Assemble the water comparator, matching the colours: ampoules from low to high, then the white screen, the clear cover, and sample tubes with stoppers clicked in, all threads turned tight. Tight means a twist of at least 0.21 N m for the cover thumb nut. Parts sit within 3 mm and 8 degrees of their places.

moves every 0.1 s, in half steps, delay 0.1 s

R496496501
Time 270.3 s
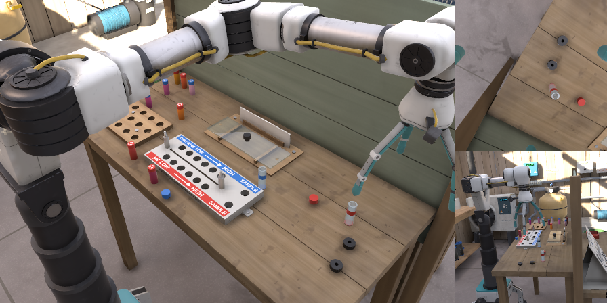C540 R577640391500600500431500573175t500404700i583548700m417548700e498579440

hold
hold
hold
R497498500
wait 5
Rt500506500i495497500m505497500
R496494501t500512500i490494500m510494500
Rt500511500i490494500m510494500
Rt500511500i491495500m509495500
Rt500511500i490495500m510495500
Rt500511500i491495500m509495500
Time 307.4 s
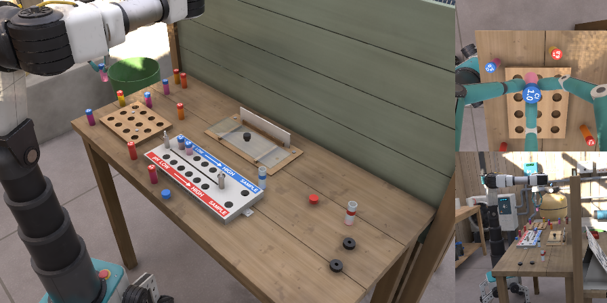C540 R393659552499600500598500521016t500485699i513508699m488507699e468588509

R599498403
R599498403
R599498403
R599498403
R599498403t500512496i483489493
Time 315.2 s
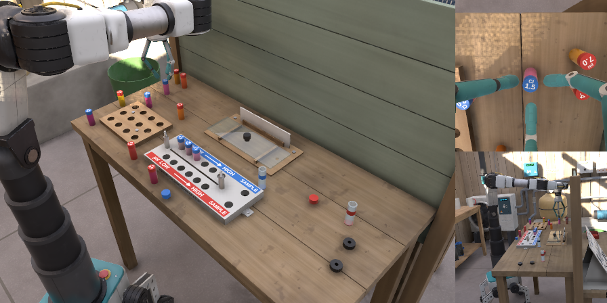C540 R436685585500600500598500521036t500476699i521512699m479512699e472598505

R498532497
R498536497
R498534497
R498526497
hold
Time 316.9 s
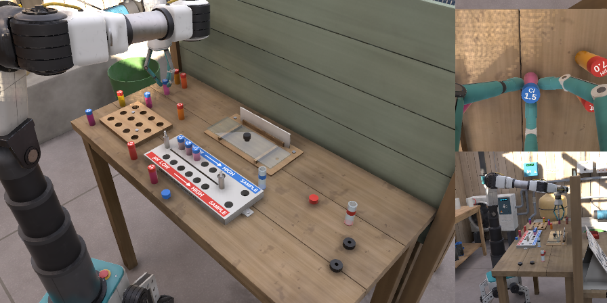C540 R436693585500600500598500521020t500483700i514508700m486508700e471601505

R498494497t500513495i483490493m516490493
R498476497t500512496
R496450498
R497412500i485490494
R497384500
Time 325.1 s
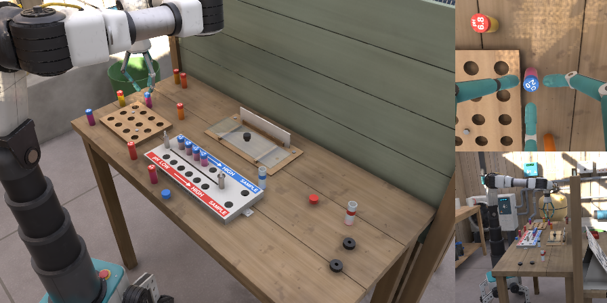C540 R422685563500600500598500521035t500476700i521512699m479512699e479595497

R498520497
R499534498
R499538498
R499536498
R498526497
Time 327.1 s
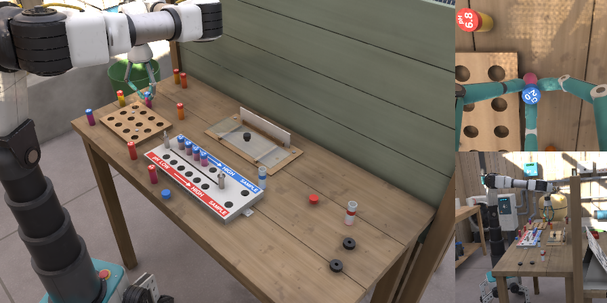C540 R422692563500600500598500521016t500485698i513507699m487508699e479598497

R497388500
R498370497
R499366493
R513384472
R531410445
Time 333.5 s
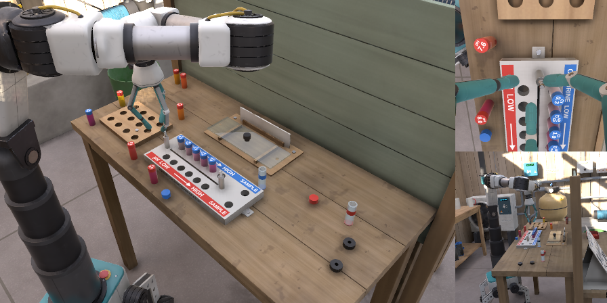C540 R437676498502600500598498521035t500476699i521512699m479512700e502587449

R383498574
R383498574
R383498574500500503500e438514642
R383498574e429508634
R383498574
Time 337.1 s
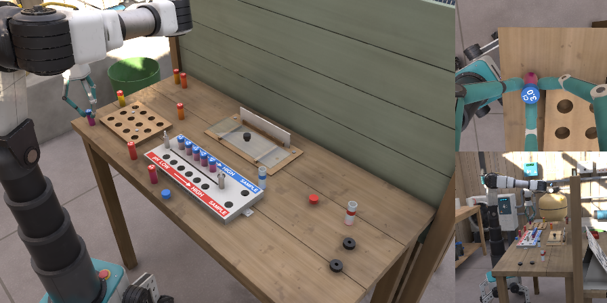C540 R376693539501600500598499522019t500484700i514508700m486508700e458602514

Rt500514495i483490493m517490493
R496494498t500513495m517490493
R496478498t500510497i487492495m514491494
R496454498t500507498i490493496m512492495
R497418500e514452502
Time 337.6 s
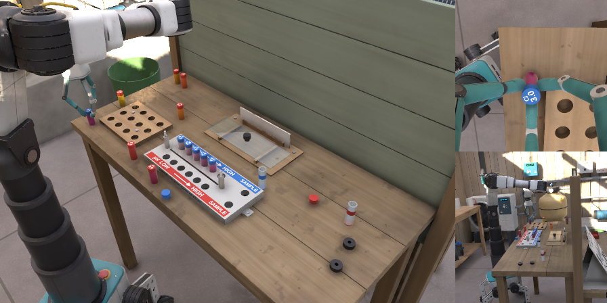C540 R376692539501600500598499522016t500485699i512508699m487508699e458602514

R499388498e512436503
R497368500t500509497i490494496m511493496e512426503
R501368494
R522386480
R550412461
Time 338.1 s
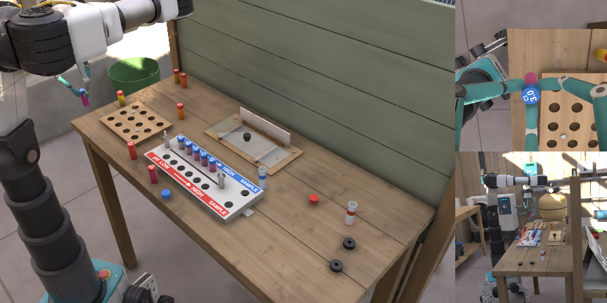C540 R376670539501600500598499522017t500485699i512507699m487508699e460589515

R581448442
R600474430
R608492424
R608498421
R607500422e598496375
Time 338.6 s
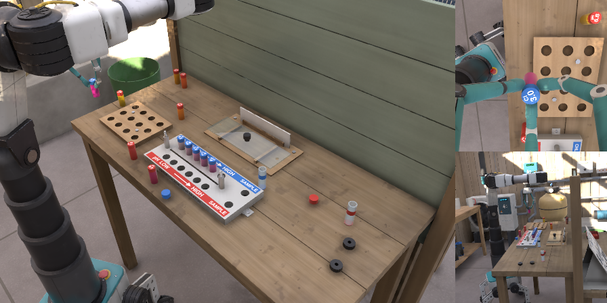C540 R392659528500600501598499522017t500485699i512507699m487508699e477584501

R607498422
R607498422
R607498419
R608498421
R608498421
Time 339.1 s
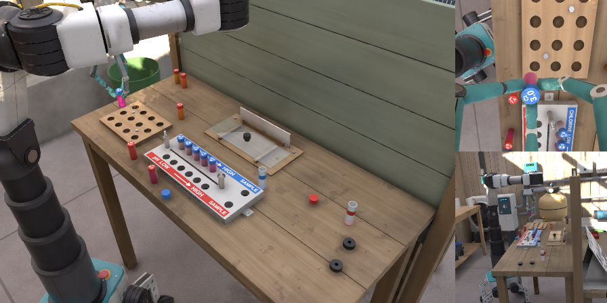C540 R416659511500600501598500522017t500485699i512507699m487508699e495583473

R607498422
R607498422
R607496422
R608496424
R607496422
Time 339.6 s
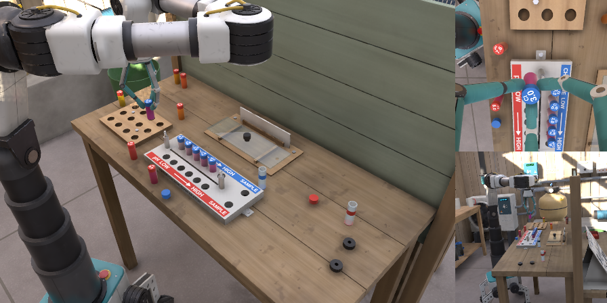C540 R442659493500600500598500522017t500485699i512507699m487508699e502583424

R607498422
R607498422
R609498422500502500500e436504340
R609496422e428508356
R608498424t500508498i489495496e428510376
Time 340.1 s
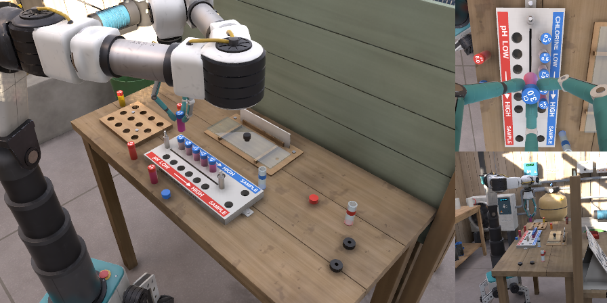C540 R466659476500600500598500521017t500485699i512507699m487508699e491583389

R605506423e432504396
R599520428e440500420
R571556447e461500450
R538590470e484500479
R513612490e505500506
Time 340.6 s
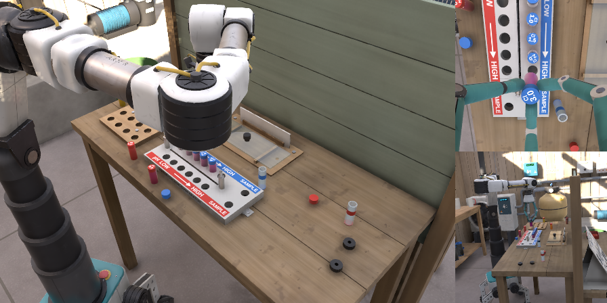C540 R486665462499600501598501521017t500485699i512508699m487508699e481583373

R502610499t500510497i488493495m514492494e515500519
R498586501t500511496i486492494m516491493e516504518
R496558501t500512496i485491494m517490493
R497528500
Rt500508497i490494496m511493495
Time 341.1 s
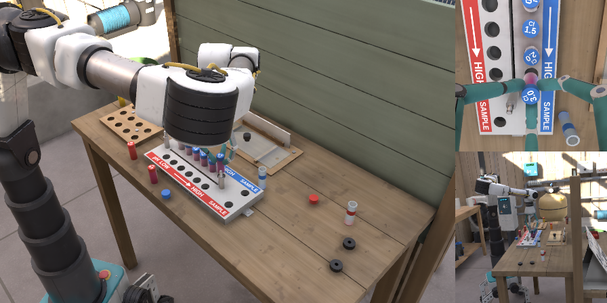C540 R487684461500600500598500521016t500485699i512507699m487508699e483584377

hold
R497498502
Rt500508498
hold
R497500502499500498500
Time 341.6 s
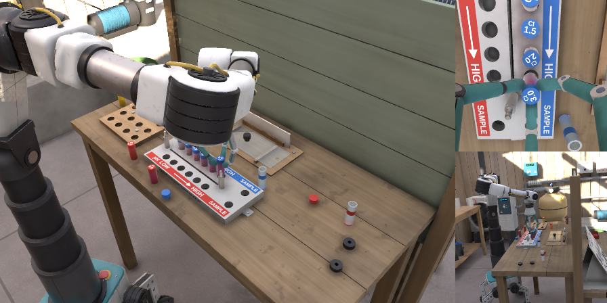C540 R487685461500600500598500521017t500485699i512507699m487508699e483584377

R495508504499500496500
R495516504
R497524502
R497528500499500498500
R497528500
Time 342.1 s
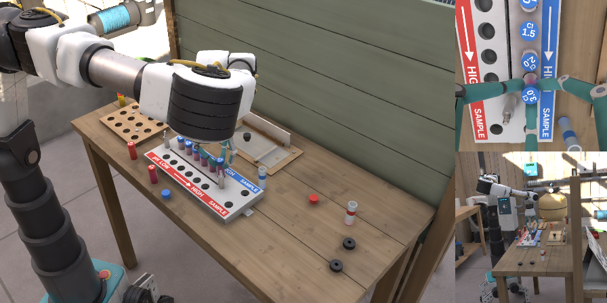C540 R487688462502600500598498521017t500485699i512507699m487508699e485584378

R497520500
R497510500
hold
hold
hold
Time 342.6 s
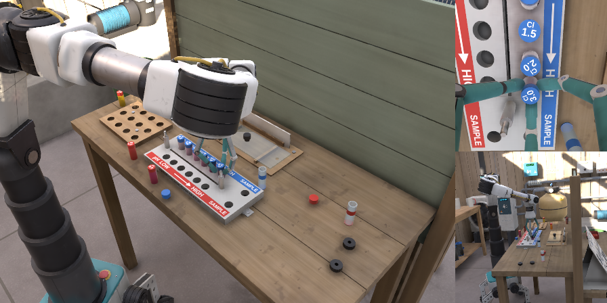C540 R487692462502600499598498521017t500485699i512507699m487508699e486584380

Rt500504499i495497498m506496498
R498496501t500499500i500500501m500500501
R498494501i501500500m499500500
R498490501t500499500i501501500m499501500
R497474500t500498500i502501499m499501499
R494452502t500497500i502501500m498501500
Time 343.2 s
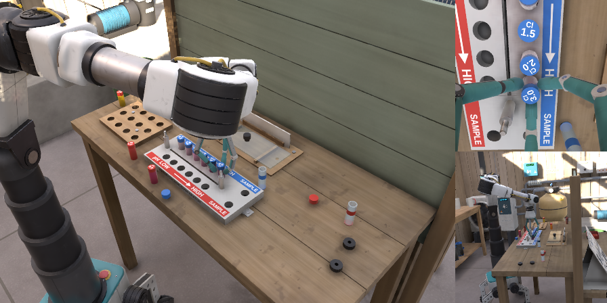C540 R487690462502600499598498521021t500482699i514508699m485509699e486583380

R486424511t500494500i506503500m495503500e486502483
R474408525i506503500m495503500e498506497
R451428554m496502500e523508533
R430460580e549506576
R414486598e566506614
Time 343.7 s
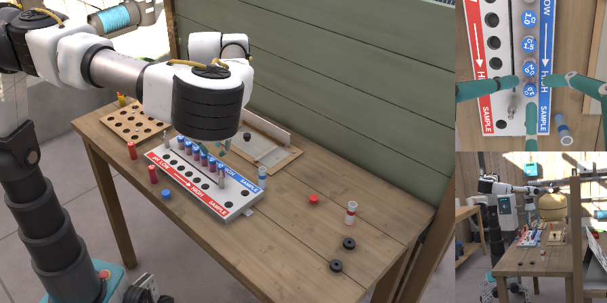C540 R481676469502600500598498521035t500476699i521512699m479512699e488584384

R410496606
R407498605
R406498604501500502500
R406498604
R406498604t500499500
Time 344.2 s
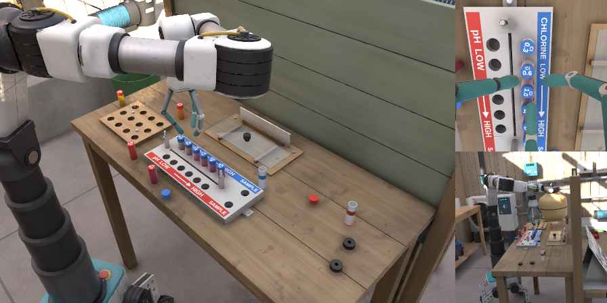C540 R464676489502600499598498521035t500476699i521512699m479512699e499585409

R407498603e516496660
R407498603e503498657
R407498603501500502500e491498654
R406498601e480504647
R406498601e471504642
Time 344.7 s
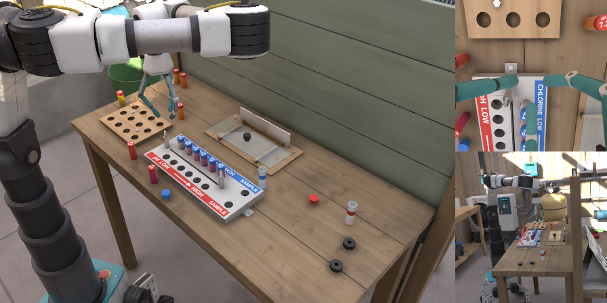C540 R445676512502600499598499521035t500475699i521512699m479512699e502585446

R407498603e462508636
R407498603e454508630
R407498603e446508623
R406498601e438506619
R406498601501500502500e434508610
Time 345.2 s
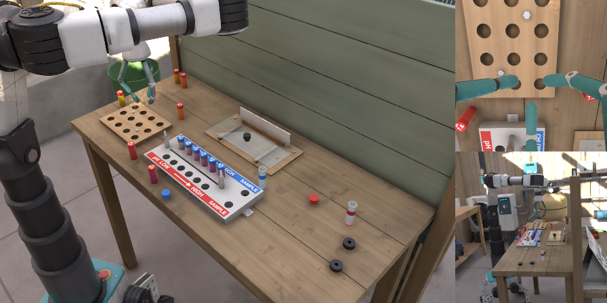C540 R425676534501600499598499521035t500475699i521512699m479512699e493586478

R407498603e429510604
R407496603e424508597
R407498603e419510591
R411500600e416512584
R423518583e423520567
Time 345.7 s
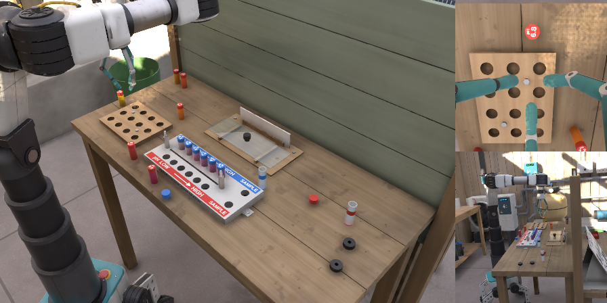C540 R404676559501600499598500521035t500475699i521512699m479512699e472588506

R441540564e440524550
R463548537e462530527
R482542516e483524511
R492524503
R499512498
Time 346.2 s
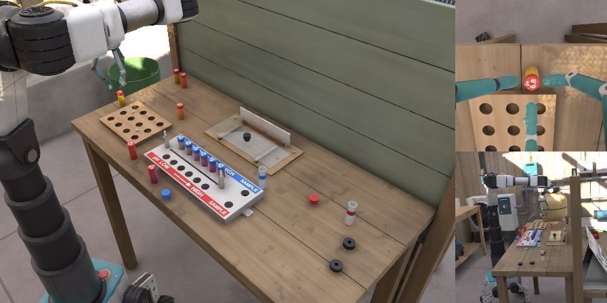C540 R396684568500600499598500521035t500475699i521512699m479512699e463593513

hold
hold
hold
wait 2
R499508498501500502500
R500518497
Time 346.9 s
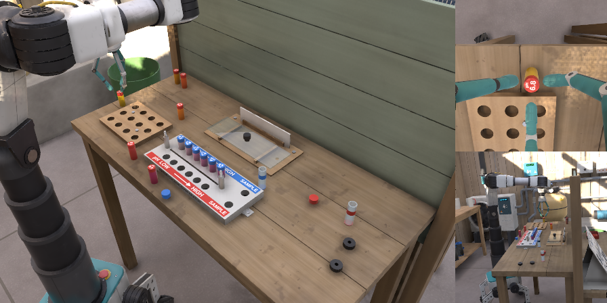C540 R396685567500600500598500521035t500475699i521512699m479512699e463593513

R500530497
R500536500
R497532500
R497524500
R496512498
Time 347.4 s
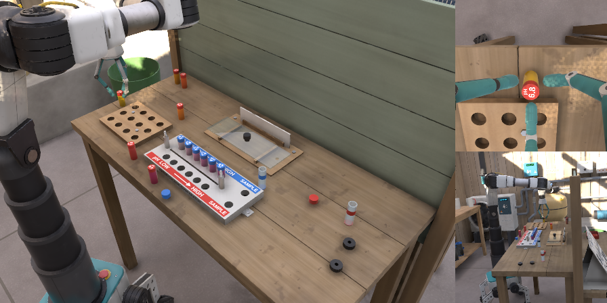C540 R397692567500600500598500521035t500475699i521512699m479512699e463597512

hold
R499500498
Rt500502500i498499500m501499500
Rt500508500i494497500m506496500
Rt500501500i499500500m501499500
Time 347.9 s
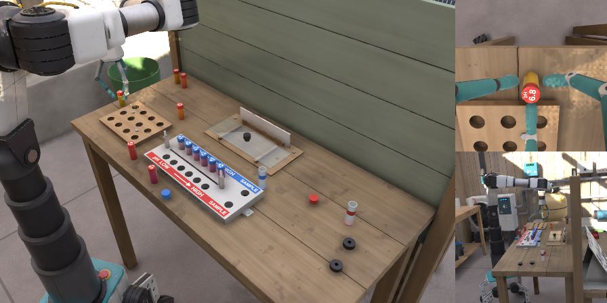C540 R397693567500600500598500521033t500477699i520511699m480512699e463597512

Rt500505498i494497498m507496498
Rt500502500i499499500m501499500
Ri498499501m502499501
Rt500502501i499499501m502499501
Rt500504501i497498501
Rt500503499i496498499m504498499
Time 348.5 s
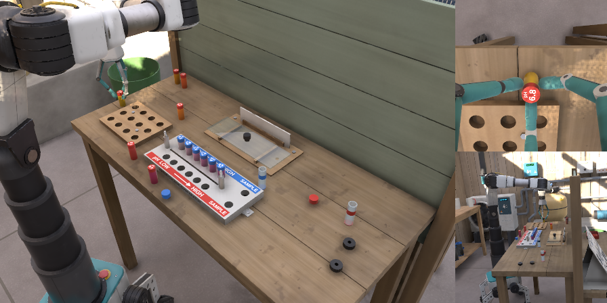C540 R397693567500600500598500521020t500483699i515509699m486508699e463597512

Rt500507497i490494496m510494496
Rt500512495i484490493m516490493
Rt500512496
R496494498i485491494m516491494
R496476498
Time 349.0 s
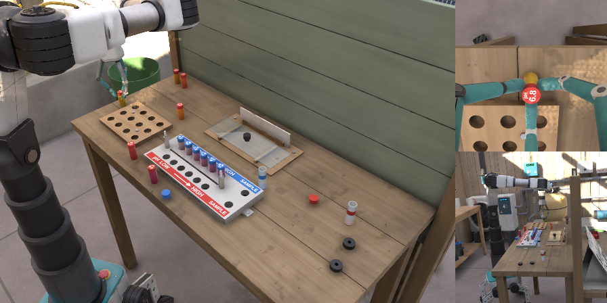C540 R397693567500600500598500521016t500485698i513507699m488507699e463597512

R497452500
R497416500
R499390496
R507382479
R519396460
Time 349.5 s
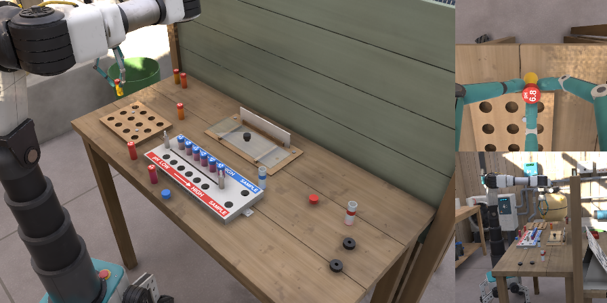C540 R397676567500600501598500521016t500485698i513507699m488508699e466589511

R540432428
R555464404
R565488386
R567496382i484492494m515490494
R568498379e581494396
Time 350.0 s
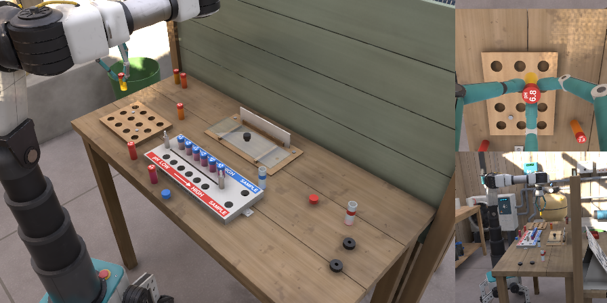C540 R409668548499600501598500521016t500485698i513507699m488507699e481584496

R567498382e575494391
R567498382e568490386
R566500380
R566500380
R566496380
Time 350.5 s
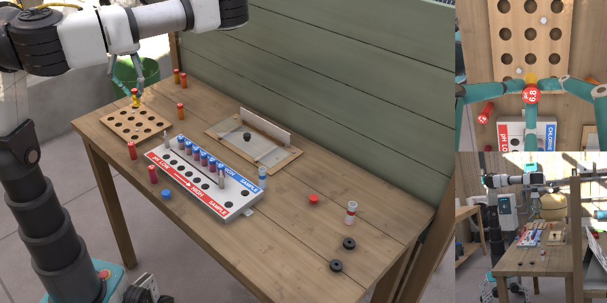C540 R424668522499600501598500521016t500485698i513508699m487507699e496583471

R567498382
R567498382
R565498381
R563500382
R560514392
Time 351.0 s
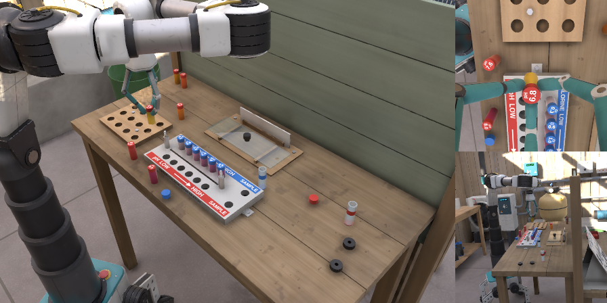C540 R437668500499600501598501521016t500485698i513508699m487507699e502584444

R551534407
R532564440
R515584471
R502580493i485490494
R497558500499500498500
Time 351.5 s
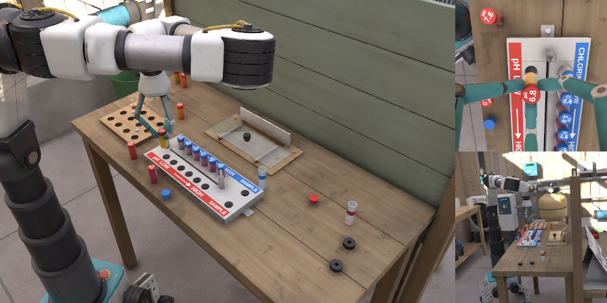C540 R446679485499600500598501521016t500485698i513508699m487507699e501586419

R496530498
hold
R497502500
hold
hold
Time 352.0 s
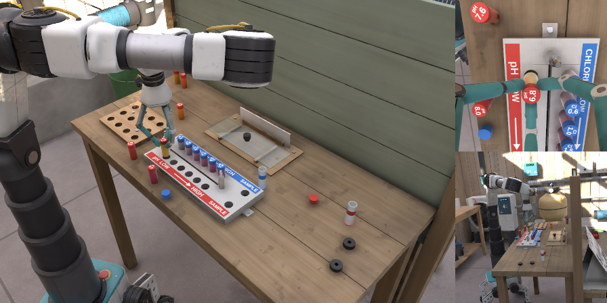C540 R446685485500600500598500521016t500485698i513507699m487507699e502587421

hold
R496504498500500497500
R495510496502500496500
R495520496
R496524498
R496526498
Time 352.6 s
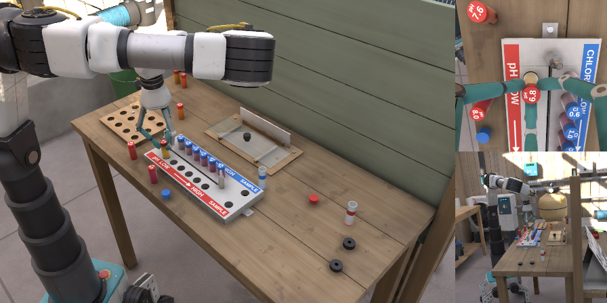C540 R446688484502600501598498521016t500485698i513507699m487507699e502588423

R497524500e499498508
R497516500e498496504
R497506500e499494498
Re497500490
hold
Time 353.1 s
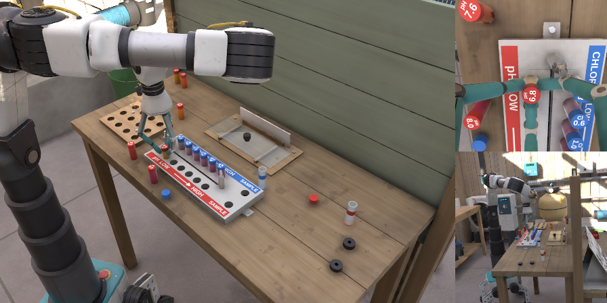C540 R446692485502600500598498521016t500485698i513507699m487507699e502588425

hold
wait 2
Rt500506498i492496497m508495497
R497496500t500501500i500500501m500500501
R497494500t500499500i501500500m499500500
R497490500t500498500i501500500m499501500
